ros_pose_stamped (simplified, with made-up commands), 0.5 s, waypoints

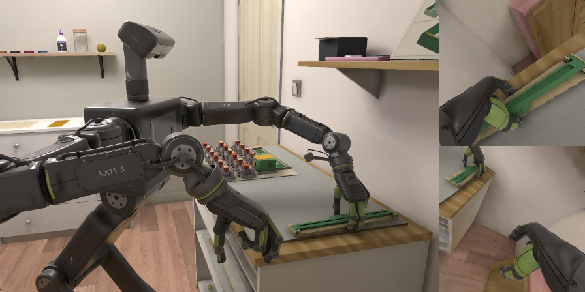R 422 -358 1000, 0 0 -100, 94 35 0, 67, tips 14 6 125, 24 88 126, 7 88 125, -10 41 66, -21 39 59. L 618 83 887, -6 10 -99, -55 82 11, 58, tips 15 -13 125, 24 -84 126, 6 -88 125, -10 -40 66, -21 -39 60. Base. Camera 541 -893 1339, -28 93 -24, 96 29 -1
right_pose: {position: {x: 0.4215, y: -0.3584, z: 1.0002}, orientation: {x: 0.572, y: 0.820, z: -0.002, w: 0.001}}
right_gripper: {position: 0.0667}
right_thumb: {thumb_x: 0.0144, thumb_y: 0.0060, thumb_z: 0.1245}
right_index: {index_x: 0.0239, index_y: 0.0876, index_z: 0.1255}
right_middle: {middle_x: 0.0067, middle_y: 0.0877, middle_z: 0.1253}
right_ring: {ring_x: -0.0102, ring_y: 0.0406, ring_z: 0.0658}
right_little: {little_x: -0.0213, little_y: 0.0395, little_z: 0.0592}
left_pose: {position: {x: 0.6180, y: 0.0826, z: 0.8869}, orientation: {x: 0.291, y: -0.955, z: -0.054, w: 0.014}}
left_gripper: {position: 0.0578}
left_thumb: {thumb_x: 0.0151, thumb_y: -0.0132, thumb_z: 0.1247}
left_index: {index_x: 0.0241, index_y: -0.0839, index_z: 0.1258}
left_middle: {middle_x: 0.0065, middle_y: -0.0880, middle_z: 0.1248}
left_ring: {ring_x: -0.0099, ring_y: -0.0400, ring_z: 0.0660}
left_little: {little_x: -0.0211, little_y: -0.0388, little_z: 0.0600}
base: {forward: 0.0000, left: 0.0000, turn_left: 0.000}

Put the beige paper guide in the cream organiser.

right_pose: {position: {x: 0.4217, y: -0.3582, z: 1.0002}, orientation: {x: 0.572, y: 0.820, z: -0.001, w: 0.001}}
right_gripper: {position: 0.0668}
right_thumb: {thumb_x: 0.0145, thumb_y: 0.0060, thumb_z: 0.1246}
right_index: {index_x: 0.0239, index_y: 0.0874, index_z: 0.1255}
right_middle: {middle_x: 0.0066, middle_y: 0.0876, middle_z: 0.1253}
right_ring: {ring_x: -0.0103, ring_y: 0.0406, ring_z: 0.0652}
right_little: {little_x: -0.0209, little_y: 0.0395, little_z: 0.0594}
left_pose: {position: {x: 0.6180, y: 0.0822, z: 0.8870}, orientation: {x: 0.291, y: -0.955, z: -0.054, w: 0.014}}
left_gripper: {position: 0.0351}
left_thumb: {thumb_x: 0.0167, thumb_y: -0.0398, thumb_z: 0.1189}
left_index: {index_x: 0.0226, index_y: -0.0673, index_z: 0.1237}
left_middle: {middle_x: 0.0060, middle_y: -0.0727, middle_z: 0.1229}
left_ring: {ring_x: -0.0099, ring_y: -0.0403, ring_z: 0.0619}
left_little: {little_x: -0.0200, little_y: -0.0388, little_z: 0.0561}
